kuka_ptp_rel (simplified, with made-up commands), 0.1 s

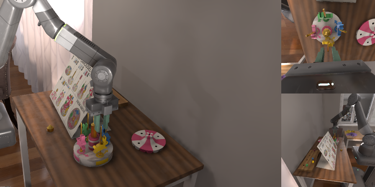R joints 39 41 80 0 60 49, 428 -384 969, 0 0 -100, 100 3 0, 25. Torso joints 478. Base. Camera 10 -1172 1570, 53 72 -45, 83 -55 10

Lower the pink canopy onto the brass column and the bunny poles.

PTP_REL {A1 -0.98, A2 0.53, A3 -2.43, A4 0.00, A5 1.95, A6 0.99}
GRIP(32.0)
